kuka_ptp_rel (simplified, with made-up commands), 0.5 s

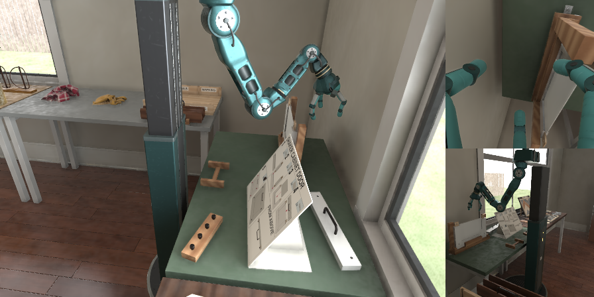R joints -21 22 120 -26 -102 -142, 503 127 305, 15 14 -98, -88 46 -7, 100, tips 0 -58 153, 50 29 153, -51 29 153. Torso joints 791. Base. Camera 146 -1004 712, -4 88 -47, 100 6 2

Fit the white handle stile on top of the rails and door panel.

PTP_REL {A1 13.61, A2 1.47, A3 -16.09, A4 -5.77, A5 1.22, A6 13.16}
GRIP(100.1)
